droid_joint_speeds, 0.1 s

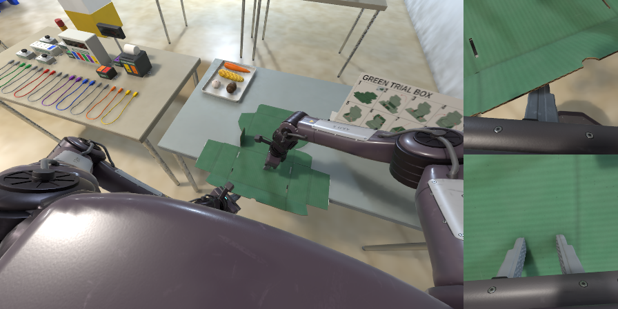R joints 78 10 -117 68 -52 3 62, 500 -17 816, 0 14 -99, 100 -1 0, 40. L joints 35 50 -114 119 36 -45 47, 310 66 821, 57 -34 -75, -51 -86 0, 0. Torso joints 813. Base. Camera 115 23 1507, 47 16 -87, 32 -95 0

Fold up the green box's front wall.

[0.00, 0.00, 0.00, 0.01, 0.00, 0.00, 0.00, 0.64, 0.24, 0.23, 0.61, 0.34, -1.54, -0.46, 0.98, 1.00, -0.002, 0.000, 0.000, 0.00]
